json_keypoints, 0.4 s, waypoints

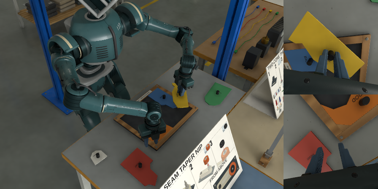R 540 -174 71, 0 -1 -100, 45 89 -1, 36. L 451 178 73, -4 -1 -100, 94 -34 -4, 15. Base. Camera 975 -751 1072, -47 54 -70, 75 66 2
{"right": {"points": [540.4, -173.0, 191.2, 527.7, -198.4, 71.3, 552.7, -148.8, 71.0]}, "left": {"points": [456.0, 179.4, 192.9, 466.9, 171.7, 72.4, 434.3, 183.5, 73.7]}, "base": [0.0, 0.0, 0.000]}

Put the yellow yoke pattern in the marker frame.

{"right": {"points": [556.3, -246.3, 190.5, 538.2, -268.0, 70.6, 573.9, -225.5, 70.4]}, "left": {"points": [496.7, 109.9, 191.5, 496.2, 99.1, 71.6, 483.6, 114.8, 71.9]}, "base": [-0.2, -0.2, 0.000]}
